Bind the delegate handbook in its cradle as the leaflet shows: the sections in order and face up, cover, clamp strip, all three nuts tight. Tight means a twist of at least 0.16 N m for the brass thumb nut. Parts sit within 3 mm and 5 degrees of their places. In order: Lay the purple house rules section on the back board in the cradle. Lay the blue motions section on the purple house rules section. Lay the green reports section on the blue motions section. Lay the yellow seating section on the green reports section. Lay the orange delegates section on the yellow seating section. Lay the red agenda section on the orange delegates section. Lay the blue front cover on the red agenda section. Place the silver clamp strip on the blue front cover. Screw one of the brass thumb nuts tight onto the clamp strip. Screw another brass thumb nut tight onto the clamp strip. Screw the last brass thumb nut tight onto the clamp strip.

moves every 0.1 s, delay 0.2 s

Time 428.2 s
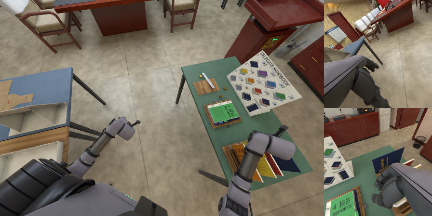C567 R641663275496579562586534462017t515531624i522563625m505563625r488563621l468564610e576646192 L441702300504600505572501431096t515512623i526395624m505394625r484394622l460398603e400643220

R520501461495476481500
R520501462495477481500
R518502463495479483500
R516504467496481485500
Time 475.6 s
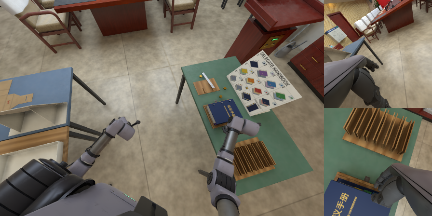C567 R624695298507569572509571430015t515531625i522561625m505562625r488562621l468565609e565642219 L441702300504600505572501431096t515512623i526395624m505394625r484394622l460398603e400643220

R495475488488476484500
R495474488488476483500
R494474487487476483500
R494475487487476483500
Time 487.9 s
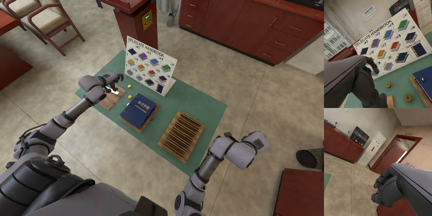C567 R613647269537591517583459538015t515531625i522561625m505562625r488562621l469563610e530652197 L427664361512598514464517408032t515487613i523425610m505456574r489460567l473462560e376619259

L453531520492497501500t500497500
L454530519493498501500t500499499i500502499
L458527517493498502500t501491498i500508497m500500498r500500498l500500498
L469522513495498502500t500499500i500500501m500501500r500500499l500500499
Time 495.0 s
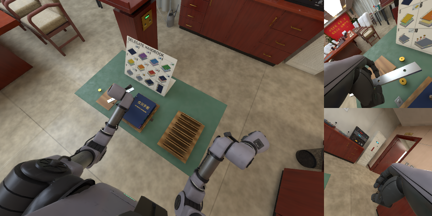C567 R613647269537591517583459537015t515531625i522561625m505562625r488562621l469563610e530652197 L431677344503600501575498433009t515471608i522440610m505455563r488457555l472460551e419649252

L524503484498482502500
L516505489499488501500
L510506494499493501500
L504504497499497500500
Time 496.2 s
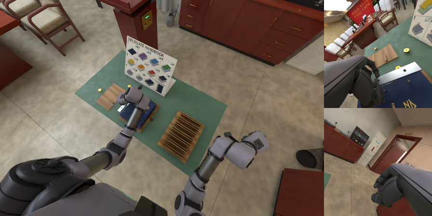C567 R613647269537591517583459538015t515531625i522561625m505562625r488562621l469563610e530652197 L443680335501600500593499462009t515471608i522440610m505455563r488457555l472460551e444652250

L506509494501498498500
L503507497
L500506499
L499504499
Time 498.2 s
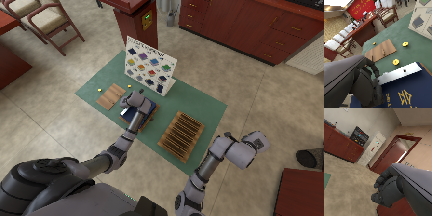C567 R613647269537591517583459538015t515531625i522561625m505562625r488562621l469563610e530652197 L445688333504600500594497465009t515471608i522440610m505455563r488457555l472460551e445652246

hold
Li500499500
Lt500501499i500498500
Lt500503499i500496500
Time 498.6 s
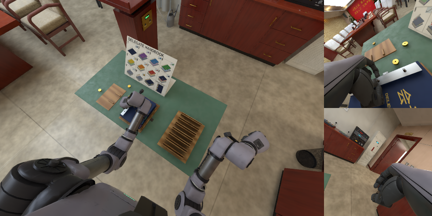C567 R613647269537591517583459538015t515531625i522561625m505562625r488562621l469563610e530652197 L445688333504600501594497465011t515473608i522439609m505455563r488457555l472460551e445652245

Lt501507500i501490500m500501503r500501503l500501502
Lt501507501i501488501m500500506r500502506l500501504
Lt501503501i501489501m500500506r500503507l500501504
Lt500499500i500497500m500500506r500501506l500501505
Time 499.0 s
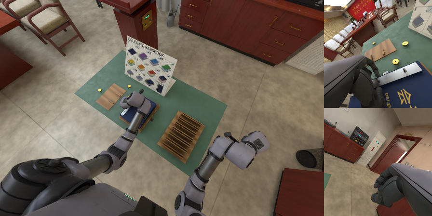C567 R613647269537591517583459538015t515531625i522561625m505562625r488562621l469563610e530652197 L445688332504600501594497465019t515478608i523433609m505456565r488458557l472460552e445652245

Li500502500m500501505r500500504
Lr500500503l500501503
Lm500500502r500500502
hold
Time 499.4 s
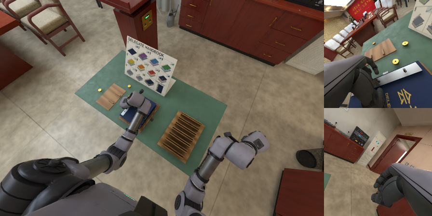C567 R613647269537591517583459538015t515531625i522561625m505562625r488562621l469563610e530652197 L445688332504600500594497465022t515479608i523428609m505457573r489460564l473462558e445652245

L500499500
L500491500
L500482500t500501500i500499500
L500475502500501500500
L498473505499504500500
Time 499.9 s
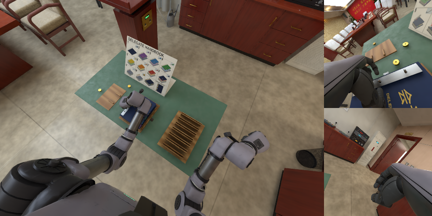C567 R613647269537591517583459538015t515531625i522561625m505562625r488562621l469563610e530652197 L445686332504600501594497465021t515478608i523429610m505456574r489460566l473462559e445652246

L495480514500509501500
L492490524500515501500
L490496532500521501500
L489497535501524502500
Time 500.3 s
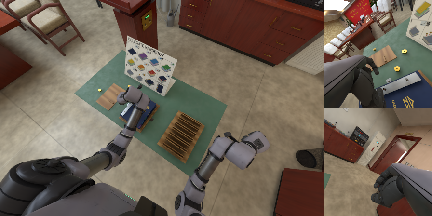C567 R613647269537591517583459538015t515531625i522561625m505562625r488562621l469563610e530652197 L444677336503600500590497457022t515479608i523428610m505456574r489460566l473462559e444652249

L489498534501523502500
L491498529501520501500
L494500521501515501500
L496503513501509500500
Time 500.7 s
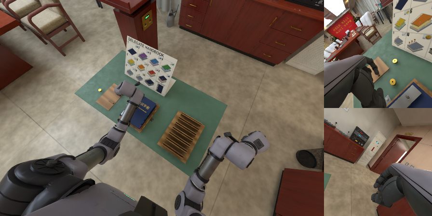C567 R613647269537591517583459538015t515531625i522561625m505562625r488562621l469563610e530652197 L439676350500600499572499431022t515479608i523428610m505456574r489460566l473462559e436650256

L498503505500504500500
hold
hold
hold
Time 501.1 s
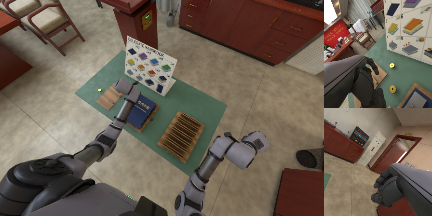C567 R613647269537591517583459538015t515531625i522561625m505562625r488562621l469563610e530652197 L438676355500600500563500423022t515479608i523428610m505456574r489460566l473462559e431649259

Lt500501501i500499502m500500501
Lt500505508i500492510m500499512
Lt500516515i501480515m500486535
Lt500527513i502474511m500463546
Lt500525506i502480504m500443535
Lm500454516
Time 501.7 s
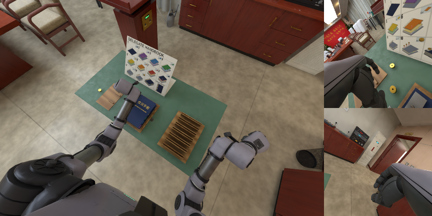C567 R613647269537591517583459538015t515531625i522561625m505562625r488562621l469563610e530652197 L438676355500600500564500423035t515486617i524417621m505455590r489460566l473462559e431649259

Li500495499m500473502
Lt500503499m500490499
Lt500502500
Li500499500
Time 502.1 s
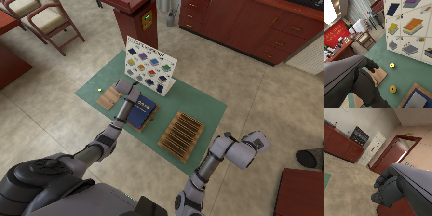C567 R613647269537591517583459538015t515531625i522561625m505562625r488562621l469563610e530652197 L438676355500600500564500423096t515510623i526396625m505398626r489460566l473462559e431649259

hold
Lt500495501i500503501m500501500
L500503501t500491501i499509501m500505500
L500508501t500489501i499511501m500508500
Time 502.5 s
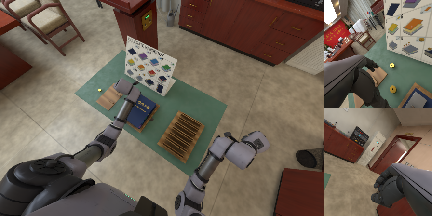C567 R613647269537591517583459538015t515531625i522561625m505562625r488562621l469563610e530652197 L438676355500600500564500423096t515512623i526394624m505394625r489460566l473462559e431649259

L501511501t500489500i499511500m500510500
L501512501t500490500i499510500m500510500
L500512501t500490500i499510500m500511500
L500512501t500489500i499511500m500511500
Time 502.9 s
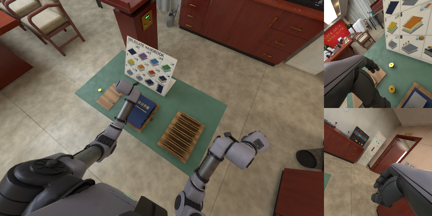C567 R613647269537591517583459538015t515531625i522561625m505562625r488562621l469563610e530652197 L438679355500600500564500423081t515500624i525406625m505402625r489460566l473462559e431649259

L500512501t500489500i499511500m500511500
L500512501t500489500i499510500m500511500
L500511501501500500500t500497500i500505500m500511500
L500512501t500498500i500504500m500505500
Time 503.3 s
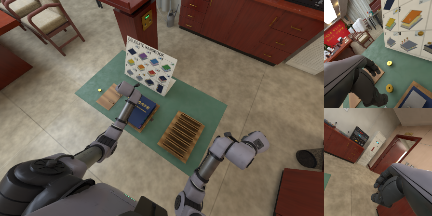C567 R613647269537591517583459538015t515531625i522561625m505562625r488562621l469563610e530652197 L438684356500600500564500423054t515487624i523420625m505416625r489460566l473462559e432649258

L500512500t500501500i500501500m500501500
L500512501t501488498i499507499m500504499r500500499l500500499
L500511501t500499500i500501500m500502500r500500501l500500501
L500511501500500499500t500496500i500502500m500502500r500500501l500500501
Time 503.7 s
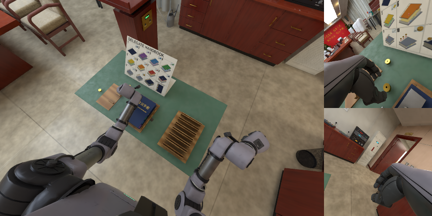C567 R613647269537591517583459538015t515531625i522561625m505562625r488562621l469563610e530652197 L438689356500600500564501423042t515482624i523426625m505425625r489460566l473462559e433649258

L500511500t499503501i500497501
L500512500i500498500
L500511500t500502500r500500499
L500510501
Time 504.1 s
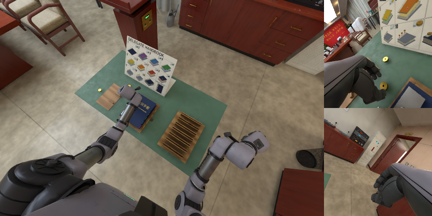C567 R613647269537591517583459538015t515531625i522561625m505562625r488562621l469563610e530652197 L438694356500600500564500423035t515478624i523429625m505427625r489460567l473462560e433649257

L500510501
L500510500
L500507499
hold
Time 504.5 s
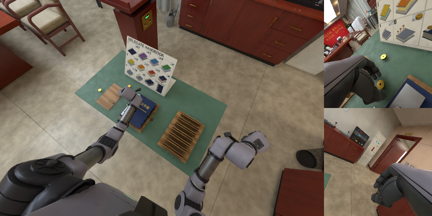C567 R613647269537591517583459538015t515531625i522561625m505562625r488562621l469563610e530652197 L438698357500600500564500423037t515479624i523427625m505427625r489460566l473462560e434650257

hold
L500502498
L500500498t500498500i500501500m500501500
L500499499t500495500i500504500m500504500
hold
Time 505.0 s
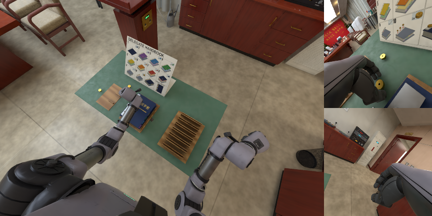C567 R613647269537591517583459538015t515531625i522561625m505562625r488562621l469563610e530652197 L438699357501600501563500423038t515480624i523427625m505427625r489460566l473462560e434650257

Lt500496500i500504500m500504500
Lt500496500i500504500m500504500
Li500504500m500504500
Lt500496500i500504500m500504500
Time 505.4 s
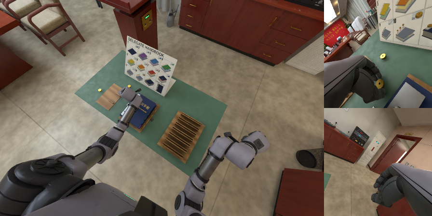C567 R613647269537591517583459538015t515531625i522561625m505562625r488562621l469563610e530652197 L438699357500600500563500423028t515475624i522432625m505432625r489460566l473462560e434650257

Lt500496500i500504500m500504500
Lt500496500i500504500m500504500
Lt500501500i500499500m500504500
Lt501492498i500504499m500503499
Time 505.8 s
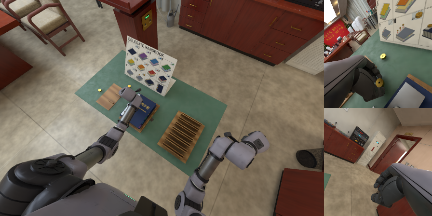C567 R613647269537591517583459538015t515531625i522561625m505562625r488562621l469563610e530652197 L438699357500600500563500423020t515471624i522436625m505437625r489460566l473462560e434650257

L500499500t503475491i499512496m500510495r500500498l500500498
L501491500t505462483i498519493m500516492r500500497
L501481499t503470488i499516494m500513494r500500497l500500497
L505470498500499500500i499517494r500500497
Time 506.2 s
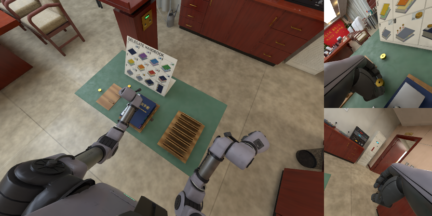C567 R613647269537591517583459538015t515531625i522561625m505562625r488562621l469563610e530652197 L438698357500600500564500423016t515469624i522437625m505439624r489460565l473462559e434650257

L510464496500498500500i499518494r500500497l500500498
L519457493500496500500t505470487i498519493m500512494r500500497l500500498
L527455488500493500500t505466484i498521492m500514493r500499497l500500498
L534468485500492500500t506463481i498523491m500516492r500499497l500500498
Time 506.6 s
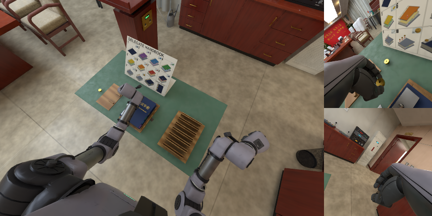C567 R613647269537591517583459538015t515531625i522561625m505562625r488562621l469563610e530652197 L441686355500600501565500424014t514468624i522437625m505441624r489460561l473462556e434650257

L534486485499492500500t507461480i498524490l500499498
L526499489499494500500m500517491r500499498l500499498
L515503494t507465482i498523490m500515492l500499498
L505504498500499501500t505471488i498519493m500512495l500499498
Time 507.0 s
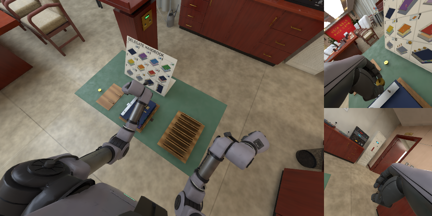C567 R613647269537591517583459537015t515531625i522561625m505562625r488562621l469563610e530652197 L454675349501600501573500432014t514467623i522437626m505441624r488459557l473462553e448650257

Lt505473489i498518493m500511495r500499499
Ll500499499
hold
hold
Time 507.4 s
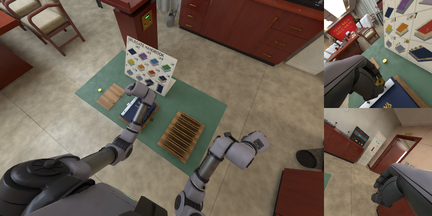C567 R613647269537591517583459538015t515531625i522561625m505562625r488562621l469563610e530652197 L456676349500600501574501433014t514467624i522436626m505440624r488458556l472460551e452649255

L499503499501500499500
L499507497503500499500
L499509496503500499500
L500509497503500500500
L500507499
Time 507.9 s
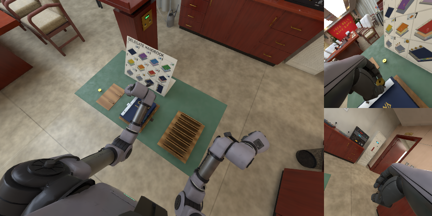C567 R613647269537591517583459538015t515531625i522561625m505562625r488562621l469563610e530652197 L456677348501600503574501433014t514468624i522437625m505441624r488457556l472460551e452650254

L500507500
L500506500
L500506500500502500500
L499504500500516500500
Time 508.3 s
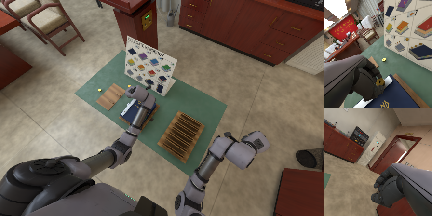C567 R613647269537591517583459538015t515531625i522561625m505562625r488562621l469563610e530652197 L456680348500600505574503433014t514468624i522437625m505441624r488457556l472460551e451651251

L499502500500532499500
L499501500500540499500t506468485i498520492m500512494
L499501500500542500500t506464483i498523491m500514493
L500501501500542500500t507461479i498525489m500516492
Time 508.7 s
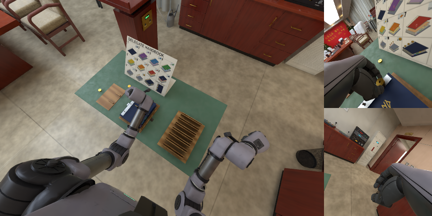C567 R613647269537591517583459538015t515531625i522561625m505562625r488562621l469563610e530652197 L455682348502600505558503419014t514468624i522437625m505441624r488457556l472460551e446652248

L500501501500541499500
L501500500500525499500m500515492
L501500500500510499500t506462480
L502501499500502499500t505464482i498524490m500513493
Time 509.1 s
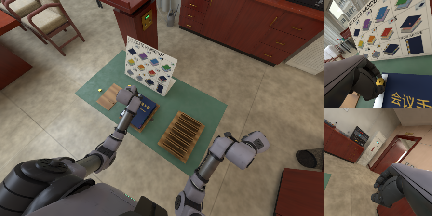C567 R613647269537591517583459538015t515531625i522561625m505562625r488562621l469563610e530652197 L455682348504600503503503400013t515467623i522437625m505442624r488457556l472460551e429652246

Lt504471487i498520492m500510495
Lt504476490i499516494m500508496
Lt501491498i500506499m500503499
Lt501500500i500500499m500501500
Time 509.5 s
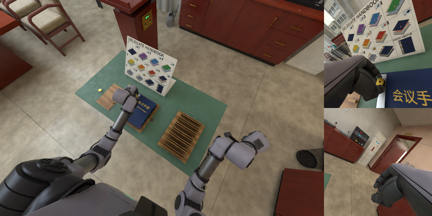C567 R613647269537591517583459538015t515531625i522561625m505562625r488562621l469563610e530652197 L455682348505600503494503400014t515467624i522436625m505441624r488457556l472460551e426651246

Lt500501500i500499500m500500499
L501501499
Lt500500499m500500499
Lt500502500i500498500m500498500
Lt500506500i501495500m500494501r500501503l500501502
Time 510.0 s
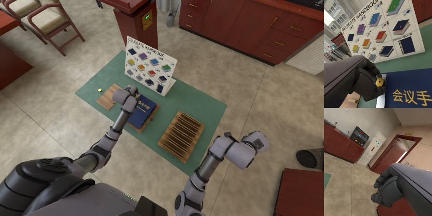C567 R613647269537591517583459538015t515531625i522561625m505562625r488562621l469563610e530652197 L455682348505600503494503400018t515470624i522434626m505439624r488457556l472460551e425651247

Lm500492501r500501505l500501504
Li500498500m500493501r500501505l500501505
L501500500500500501500t500501501i500501500m500498501r500501506l500501505
L511499496498500503500i500502500r500501505l500501504
L521498494497499505500m500501500r500501504l500501503
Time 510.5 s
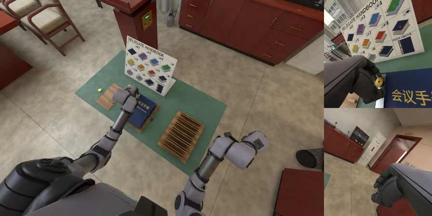C567 R613647269537591517583459538015t515531625i522561625m505562625r488562621l469563610e530652197 L455682348505600503494503400030t515475624i523429626m505431625r488458560l473461554e426651246

L518498506497496504500
L504499519499493502500m500503499
L477499518500491500500
L460499505500490500500
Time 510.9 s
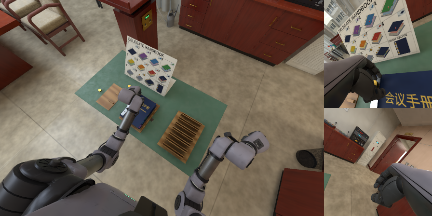C567 R613647269537591517583459537015t515531625i522561625m505562625r488562621l469563610e530652197 L461682347500600499496499400030t515475625i522431626m505431626r489460565l473462559e436652248

L466501486500490501500t498497499
L486500478500490501500t495492499
L522501486500490500500t499497499
L543501502500490500500
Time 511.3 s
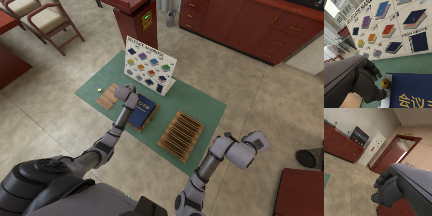C567 R613647269537591517583459538015t515531625i522561625m505562625r488562621l469563610e530652197 L450681349500600499510499400031t516477625i522431626m505432625r489460566l473462559e428651250

L532499518500491500500
L506499522500491500500t500501500i500503499
L475500510500490500500
L460500493500490500500
